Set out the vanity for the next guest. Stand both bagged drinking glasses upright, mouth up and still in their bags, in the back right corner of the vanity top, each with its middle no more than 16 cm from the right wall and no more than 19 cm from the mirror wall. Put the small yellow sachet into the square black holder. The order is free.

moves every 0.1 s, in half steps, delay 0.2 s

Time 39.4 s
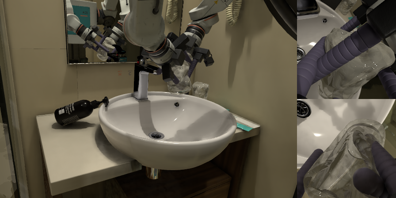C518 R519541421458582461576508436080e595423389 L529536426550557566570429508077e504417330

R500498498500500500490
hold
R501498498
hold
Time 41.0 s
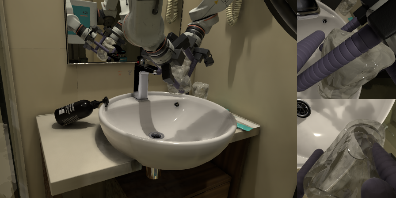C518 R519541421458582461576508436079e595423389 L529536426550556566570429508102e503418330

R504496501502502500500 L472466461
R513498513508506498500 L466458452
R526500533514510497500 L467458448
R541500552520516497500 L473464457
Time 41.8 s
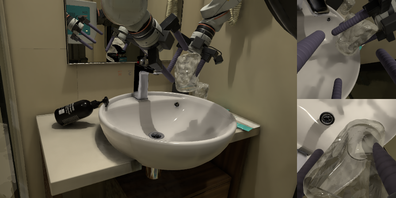C518 R530542435457588482567518428079e598419386 L518524412550556566570429508102e500408314

R553504586531524493500
R547506596532524495500
R539508604530524495500
R534510609529524493500
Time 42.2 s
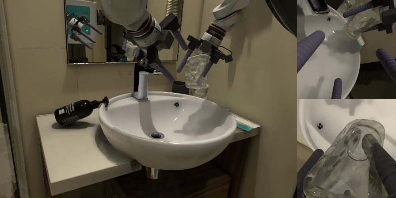C518 R542543454460591510555532423079e598416383 L518524412550556566570429508102e499408314

R532512612531524493500
R532512610530524495500
R535512607528522496500
R542522599524518496500
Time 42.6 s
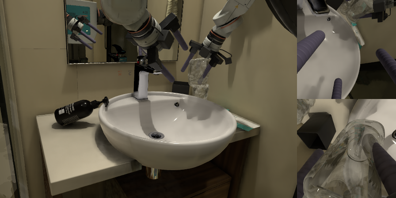C518 R549546478468588536543547422079e594421387 L518524412550556566570429508102e499408314

R546536584516512498500
R545550561510506498500
R536566539
R521576518
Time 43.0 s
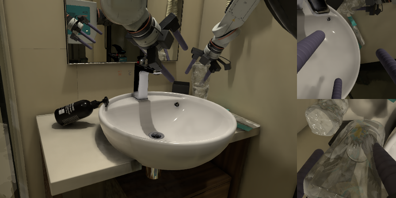C518 R559553499476583551535556425079e594430396 L518524412550556566570429508102e499408314

R507580504
R500574498
R499562496
R499546496
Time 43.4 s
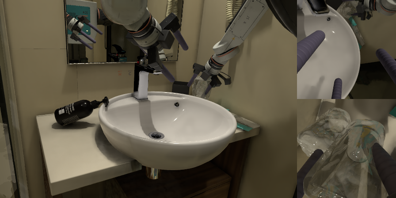C518 R563570503476582552535557426079e601442408 L518524412550556566570429508102e499408314

R501532496
R501518496
R501510496
R499504496
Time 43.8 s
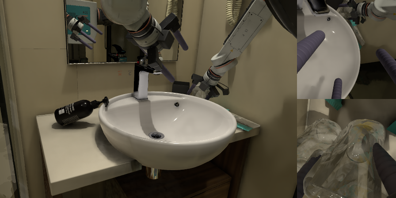C518 R563580503476582552535557426079e605450414 L518524412550556566570429508102e499408314

hold
hold
R501498496
hold
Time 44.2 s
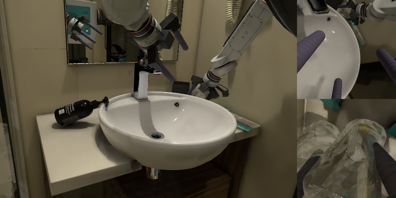C518 R562581503476582552535557426079e605452414 L518524412550556566570429508102e499408314

R501498498
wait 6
R501500498
R501502498500500500519
hold
R501502498 L500498498
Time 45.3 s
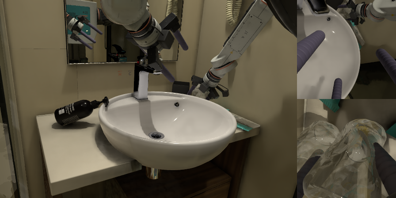C518 R562581503476582552535557426079e605452414 L518524412550556566570429508102e499408314

hold
R499496496
R501486496
R501472496
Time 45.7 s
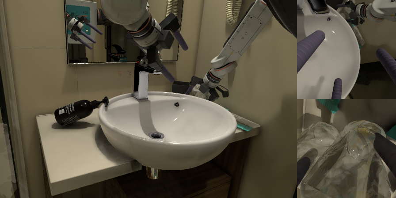C518 R563582503476582552535557426098e605452415 L518524412550556566570429508102e499408314

R502452491
R505436486
R512428471
R518428453
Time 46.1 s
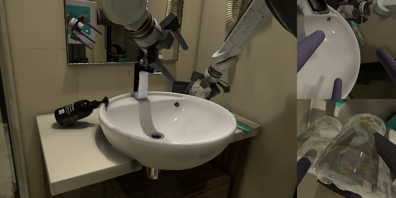C518 R563575502476582552535557426098e605448412 L518524412550556566570429508102e499408314

R524430435
R527434424
R527438424
R524442429
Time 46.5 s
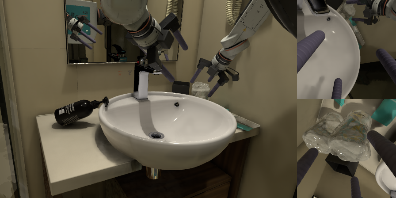C518 R567559491476582552535557426098e610432404 L518524412550556566570429508102e499408314

R518458446
R513474466
R507490484
hold
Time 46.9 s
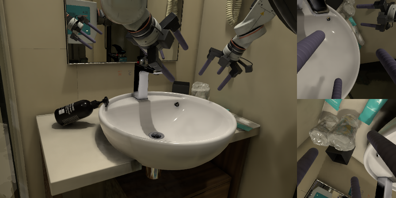C518 R571549478476582552535558426098e617418394 L518524412550556566570429508102e499408314

hold
hold
R501496496
hold
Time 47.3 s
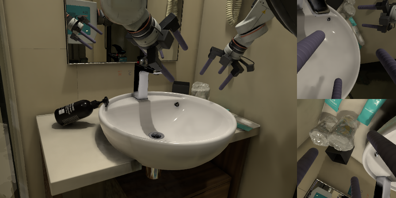C518 R571548477476582552535557426098e617417392 L518524412550556566570429508102e499408314

hold
hold
hold
hold
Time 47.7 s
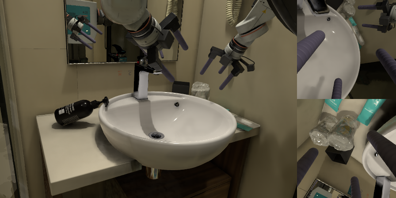C518 R572548476476582552535557426098e617416392 L518524412550556566570429508102e499408314

hold
hold
hold
hold
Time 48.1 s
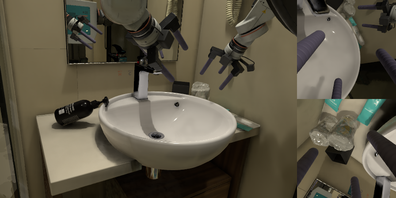C518 R572548476476582552535557426098e617416392 L518524412550556566570429508102e499408314

hold
hold
hold
hold
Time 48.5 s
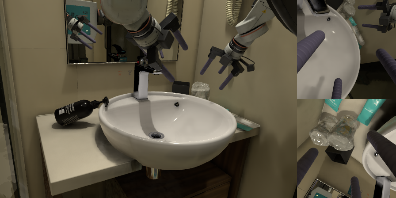C518 R572548476476582552535557426098e617416392 L518524412550556566570429508102e499408314

done
